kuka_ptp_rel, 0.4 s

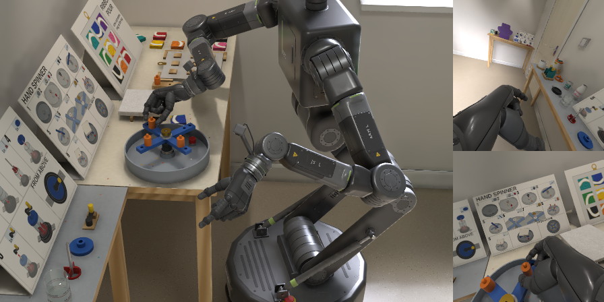R joints 66 27 -89 119 4 -91 152, 491 -8 112, 54 55 -64, 72 -70 0, 18, tips 15 24 124, 16 70 125, 6 44 74, -10 40 66, -21 39 59. L joints -21 47 29 131 11 -70 116, 411 498 164, 82 -10 -57, -12 -99 0, 60, tips 15 4 124, 15 -98 125, 6 -43 75, -10 -40 66, -21 -39 60. Torso joints 281. Base. Camera 570 1677 1162, -15 -81 -57, -98 18 0

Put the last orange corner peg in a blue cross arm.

R: PTP_REL {A1 1.92, A2 6.53, A3 1.15, A4 4.98, A5 2.76, A6 3.99, A7 -2.00}
R: GRIP(17.7)
L: PTP_REL {A1 0.03, A2 0.02, A3 -0.03, A4 0.09, A5 -0.03, A6 -0.11, A7 0.02}
L: GRIP(60.3)
